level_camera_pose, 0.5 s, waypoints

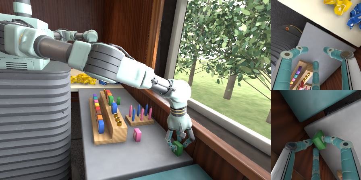R 231 377 555, 27 96 12, -78 15 60, 34, tips 0 -19 147, 31 18 147, -17 10 147. L -332 224 1245, 0 100 0, 20 0 98, 49, tips 0 33 146, 28 -17 147, -28 -17 147. Base. Camera 427, 3 29 96, 99 -11 0
R558594389527596512422515560034t500500500i500500500m500500500 L417556561500600500520500598049t500500500i500500500m500500500 B500500500

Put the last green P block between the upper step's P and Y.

R558595389527596511421515560024t500506500i496498501m504497500 L417556561500600500520500598050
